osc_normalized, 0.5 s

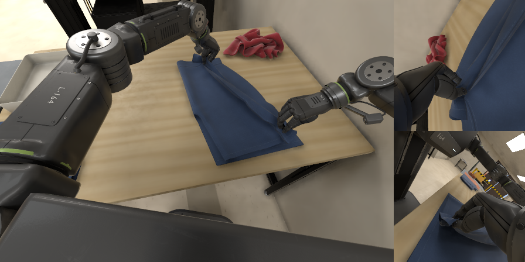R 400 -199 76, -8 25 -97, -31 91 26, 0, tips 10 29 105, 18 39 104, 2 41 107, -11 39 102, -23 40 92. L 704 53 49, 14 23 -96, -51 85 13, 0, tips 13 -32 105, 18 -45 106, 1 -43 105, -11 -38 102, -24 -73 92. Base. Head 8 58. Camera 123 8 461, 52 8 -85, 14 -99 0

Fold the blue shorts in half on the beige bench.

[0.004, -0.012, -0.046, 0.002, 0.007, 0.006, 1.00, 0.000, 0.000, 0.000, 0.000, 0.000, 0.000, 0.000, 0.000, 0.000, 0.000, 0.000, 0.000, 0.000, 0.000, 0.000, 0.002, -0.004, -0.027, 0.006, -0.016, 0.007, 1.00, 0.000, 0.000, 0.000, 0.000, 0.000, 0.000, 0.000, 0.000, 0.000, 0.000, 0.000, 0.000, 0.000, 0.000, 0.000, 0.000, 0.000, 0.000, 0.000, 0.000]
